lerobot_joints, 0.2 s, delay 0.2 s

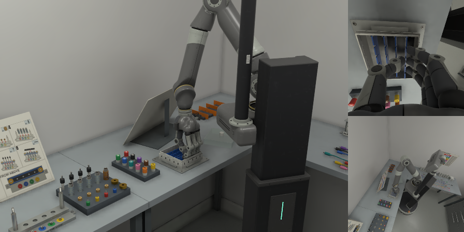R joints -37 33 24 140 -39 21 -123, 204 281 53, -8 -5 -100, -87 -49 10, 0, tips 0 -13 176, 30 9 178, 0 10 178, -30 10 178. Torso joints 857. Camera -1583 871 976, 89 -26 -37, -28 -96 1
{"j1.pos": -37.3, "j2.pos": 32.5, "j3.pos": 24.1, "j4.pos": 139.5, "j5.pos": -39.3, "j6.pos": 21.0, "j7.pos": -123.3, "grip.pos": 0, "thumb_x.pos": 0.0, "thumb_y.pos": -13.2, "thumb_z.pos": 175.9, "index_x.pos": 30.3, "index_y.pos": 9.2, "index_z.pos": 178.5, "middle_x.pos": 0.0, "middle_y.pos": 9.5, "middle_z.pos": 177.8, "ring_x.pos": -30.3, "ring_y.pos": 9.7, "ring_z.pos": 177.9, "t1.pos": 856.7}

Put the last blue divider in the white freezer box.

{"j1.pos": -37.1, "j2.pos": 32.2, "j3.pos": 24.4, "j4.pos": 139.7, "j5.pos": -39.2, "j6.pos": 21.1, "j7.pos": -123.4, "grip.pos": 3, "thumb_x.pos": 0.0, "thumb_y.pos": -14.4, "thumb_z.pos": 175.5, "index_x.pos": 30.3, "index_y.pos": 12.9, "index_z.pos": 178.3, "middle_x.pos": 0.0, "middle_y.pos": 12.0, "middle_z.pos": 177.6, "ring_x.pos": -30.3, "ring_y.pos": 12.1, "ring_z.pos": 177.6, "t1.pos": 856.8}
